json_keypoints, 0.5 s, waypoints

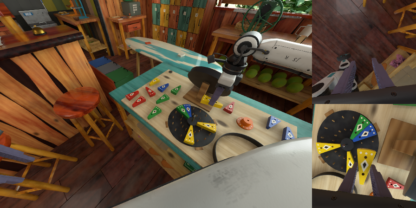R 395 -409 175, 1 0 -100, 60 -80 1, 34. L 330 349 183, 0 0 -100, 99 -13 0, 45. Base. Head -18 49. Camera 144 -25 556, 63 -21 -75, -31 -95 0
{"right": {"points": [394.1, -408.6, 295.5, 378.9, -387.7, 175.3, 411.1, -430.6, 175.7]}, "left": {"points": [330.7, 349.3, 302.9, 362.2, 344.8, 182.8, 298.1, 353.2, 183.0]}, "base": [0.0, 0.0, 0.000], "head": [-0.319, 0.851]}

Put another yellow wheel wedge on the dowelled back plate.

{"right": {"points": [423.8, -289.6, 293.4, 416.6, -282.6, 173.4, 431.6, -295.8, 173.4]}, "left": {"points": [330.7, 349.5, 302.9, 362.1, 344.9, 182.8, 298.1, 353.3, 183.1]}}
